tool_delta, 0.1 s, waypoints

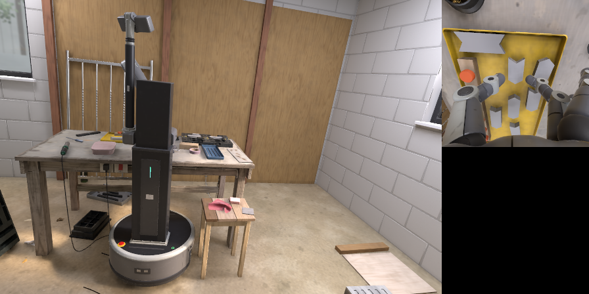R -496 537 2027, 0 100 0, 18 0 -98, 42, tips 0 -34 175, 30 124 157, 0 32 178, -30 125 157. Base. Camera 600, 3 28 96, 99 -11 0

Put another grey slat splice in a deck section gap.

R500500520500501499499t500500500i500499501m500499500r500500500 B500500500
